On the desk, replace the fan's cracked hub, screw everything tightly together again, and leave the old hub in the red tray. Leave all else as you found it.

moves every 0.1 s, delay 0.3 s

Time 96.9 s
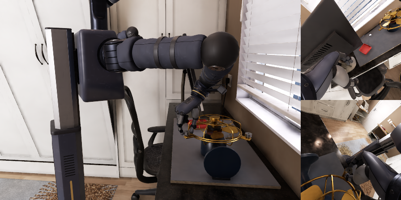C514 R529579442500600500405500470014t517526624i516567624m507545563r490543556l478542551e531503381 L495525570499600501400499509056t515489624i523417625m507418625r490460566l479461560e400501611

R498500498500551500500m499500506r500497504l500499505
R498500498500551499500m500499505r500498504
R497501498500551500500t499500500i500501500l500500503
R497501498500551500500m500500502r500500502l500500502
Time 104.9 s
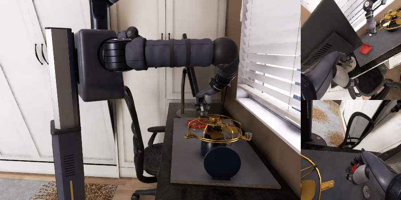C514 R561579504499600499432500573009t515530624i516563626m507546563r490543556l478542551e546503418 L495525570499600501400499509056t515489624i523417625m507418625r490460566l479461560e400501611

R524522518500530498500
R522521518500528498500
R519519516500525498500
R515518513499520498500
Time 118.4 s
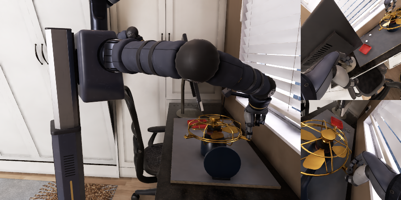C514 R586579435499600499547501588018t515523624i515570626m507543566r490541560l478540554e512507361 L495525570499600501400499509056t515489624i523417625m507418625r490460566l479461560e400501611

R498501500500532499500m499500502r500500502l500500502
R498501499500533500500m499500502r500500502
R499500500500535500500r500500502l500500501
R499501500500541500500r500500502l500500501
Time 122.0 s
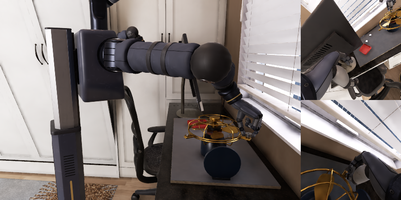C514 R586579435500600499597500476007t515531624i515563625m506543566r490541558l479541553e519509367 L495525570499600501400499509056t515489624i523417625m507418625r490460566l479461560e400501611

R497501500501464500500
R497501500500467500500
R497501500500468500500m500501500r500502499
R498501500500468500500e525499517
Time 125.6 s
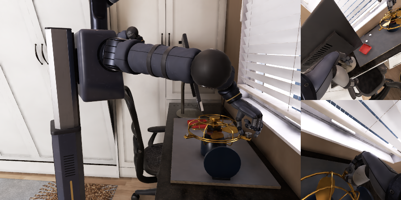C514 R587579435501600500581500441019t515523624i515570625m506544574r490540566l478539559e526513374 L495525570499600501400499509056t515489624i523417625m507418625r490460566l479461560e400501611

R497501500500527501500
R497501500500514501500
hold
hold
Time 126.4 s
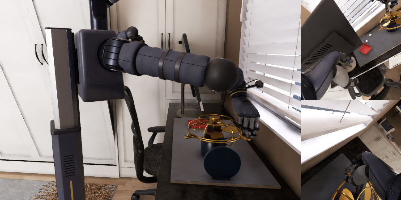C514 R586579435500600500513500401019t515523624i515570625m506544574r490540566l478539559e536518390 L495525570499600501400499509056t515489624i523417625m507418625r490460566l479461560e400501611

Rt500504500i500496500
R498500499500499500500t500503499i500496499m500500499
R498500500t501511497i502489497m500500497r500500498l501501498
R498501500500497500500t501518494i502482494r500500497
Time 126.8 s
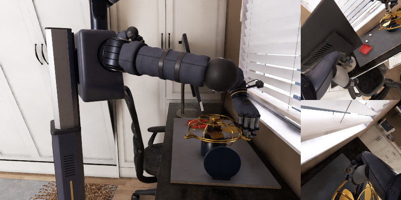C514 R586579435500600500514500401011t515528624i515566626m506544574r490540566l478539559e536518390 L495525570499600501400499509056t515489624i523417625m507418625r490460566l479461560e400501611

R498501500500488500500t502519494i503481493m500500497r500500497l501501497
R498500500500477500500t501519494i503481493m500500497r500500497
R498500499501464500500m500500497r500500497l500500498
R498500499501454500500m500500497r500500497l500500498e492494486
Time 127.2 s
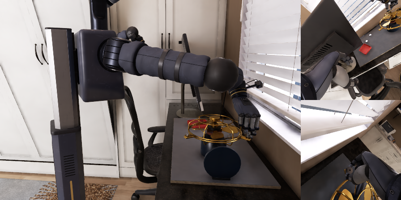C514 R586579435500600500518500402008t516530624i515563625m506544572r490540563l479539557e536518390 L495525570499600501400499509056t515489624i523417625m507418625r490460566l479461560e400501611

R498500500500451499500m500500497r500500497l500500498
R498500500500450499500
R498500499501450500500m500500497r500501497l500501498
R498500499501450500500e485493484
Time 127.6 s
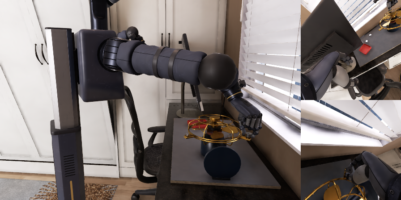C514 R586579435499600500569500428008t515530624i515563625m506544568r490540560l479540554e530515380 L495525570499600501400499509056t515489624i523417625m507418625r490460566l479461560e400501611

R498500499500450500500m500500497l500501498
R498500499500452500500m500501498r499501499
R498501499501458500500
R498501499501463500500
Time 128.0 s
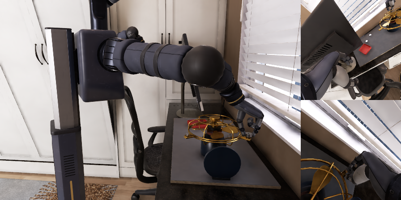C514 R586579435499600499600501495008t515531624i515563625m507544565r490541557l478541552e518511366 L495525570499600501400499509056t515489624i523417625m507418625r490460566l479461560e400501611

R498501499501466500500r500502499l500501499
R498501499501467500500
R498501499501468500500
R498501499500468500500
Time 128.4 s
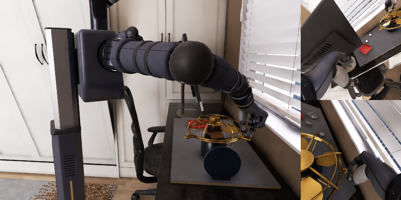C514 R586579435500600499584501554008t515531624i515563625m507545563r490542556l478541551e510509360 L495525570499600501400499509056t515489624i523417625m507418625r490460566l479461560e400501611

R498500499500465500500
R498500500500462500500
R498500500500464500500
R498500499500469500500
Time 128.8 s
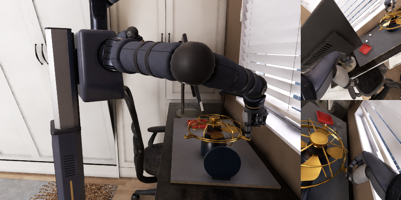C514 R586579435500600500549500587008t515531624i515563625m507545563r490543556l478542550e511509361 L495525570499600501400499509056t515489624i523417625m507418625r490460566l479461560e400501611

R498500499500477500500
R498500500500489500500
R498500500500497500500
hold
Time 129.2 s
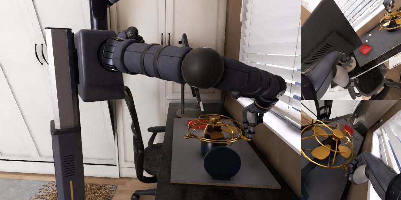C514 R586579435500600500502500600008t516530624i515563625m507545563r490543556l478542550e518512366 L495525570499600501400499509056t515489624i523417625m507418625r490460566l479461560e400501611

hold
hold
hold
hold
hold
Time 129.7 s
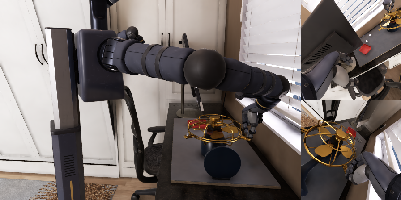C514 R586579435500600500496500600009t516530624i515563625m507545563r490543556l478542550e519513368 L495525570499600501400499509056t515489624i523417625m507418625r490460566l479461560e400501611

Rt500510497i502489497
R498499500500502500500t500501500i500499500
R498499500500511500500t500499500i500501500
R498500500500521500500t500498500i500503500
R498500499500529500500t500498500i500504500
R498500499499534500500t501497500i500504500
R498501499499535500500
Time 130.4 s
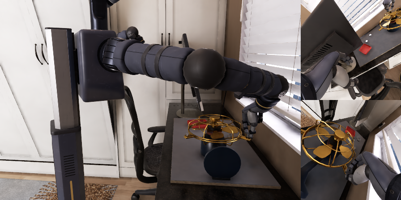C514 R587579435500600500508500600012t515527624i515564625m507545563r490543556l478542550e517512365 L495525570499600501400499509056t515489624i523417625m507418625r490460566l479461560e400501611

R498501499500534499500t500498500i500502500m500499504r500498504l500498503
R498501499500533499500m500500506l500499503
R498500499500533500500t499499500i500501500m500500506r500498507l501498505
R498500499500533500500i500501500m500500506r500500504l501499503
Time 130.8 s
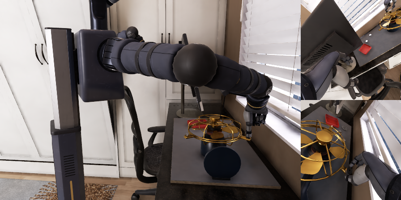C514 R586579435499600499549501587016t516525624i515568625m507545563r490543556l478542550e512510361 L495525570499600501400499509056t515489624i523417625m507418625r490460566l479461560e400501611

R498501500500534500500m500499504r500500504l501498503
R499501500500536500500m500499504r500500502l501499503
R499501500500541500500r500500502
R499501500500546499500r500500502
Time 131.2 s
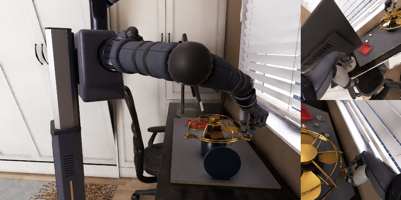C514 R586579435499600500587501548018t515524624i515570625m507544571r490541562l478540556e510509360 L495525570499600501400499509056t515489624i523417625m507418625r490460566l479461560e400501611

R499501499500549499500l500500501e543512539
R499501500500550500500r500499501l500500501
R499500500499550501500
R498501500499550501500
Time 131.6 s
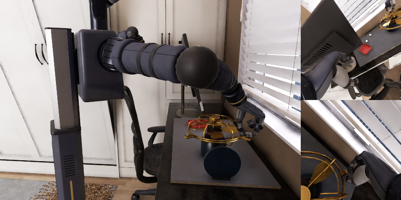C514 R586579435500600501599500487018t515524624i515570625m507543574r490541565l479539558e518512367 L495525570499600501400499509056t515489624i523417625m507418625r490460566l479461560e400501611

R498501500499551501500
R497501500500549501500
R497501500500540501500e525511546
R497501500500529501500
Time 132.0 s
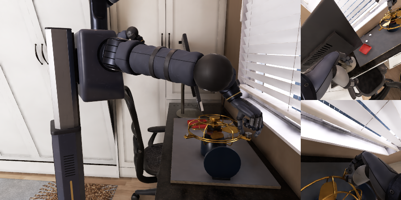C514 R587579435501600500563500422018t515524624i515570625m507543574r490540566l479539559e531518382 L495525570499600501400499509056t515489624i523417625m507418625r490460566l479461560e400501611

R497500500500516500500e515503530
hold
hold
hold
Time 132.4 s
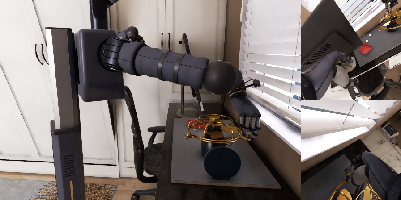C514 R587578435500600500517500402018t515524624i515570625m507543574r490540566l479539559e535520389 L495525570499600501400499509056t515489624i523417625m507418625r490460566l479461560e400501611

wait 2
R498502499t500505500i500496500
R498502499500499500500
Rt500505500i500496500
R498501499500499500500t500504500i500496500
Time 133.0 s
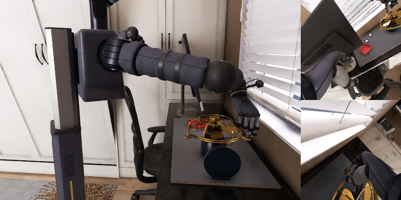C514 R586579435500600500513500401018t515524624i515570625m507543574r490540566l479539559e536519390 L495525570499600501400499509056t515489624i523417625m507418625r490460566l479461560e400501611

Rt500500499i499500500
R498501500500497500500t501507498i501493498m500500499r500500499
R498501500500489500500t501515496i502487496m500500497r500500497l500501498
R498500499500478500500t502519494i503482494l501500497
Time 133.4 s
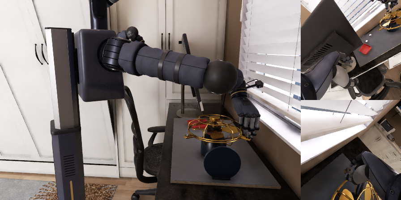C514 R586579435500600500514500401011t515528625i515566625m507543574r490540566l479539559e536519390 L495525570499600501400499509056t515489624i523417625m507418625r490460566l479461560e400501611

R499500499501465500500t501512497i502488497m500500497r500500497l501501497
R499500499501456500500t500506498i501494498m500500497r500500497l501501497e493491486
R498500499500451500500m500500497r500500497
R499500499500450500500m500500497r500500497l500500498
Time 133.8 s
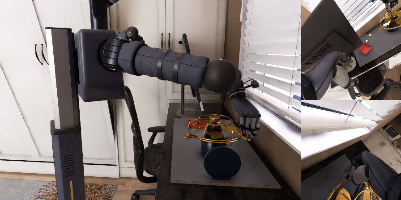C514 R586579435500600500531500405008t516530624i515564625m507543571r490540564l479539557e534519387 L495525570499600501400499509056t515489624i523417625m507418625r490460566l479461560e400501611

R499500500500450500500t501508498i501493498m500500497r500500497l500500498
R498500500500450499500t501511498i501491498m500500497l500500498
R498500499501450499500t501513497i501489497m500500497r500501498l500501498
R498500499501451500500t501514496i502487496
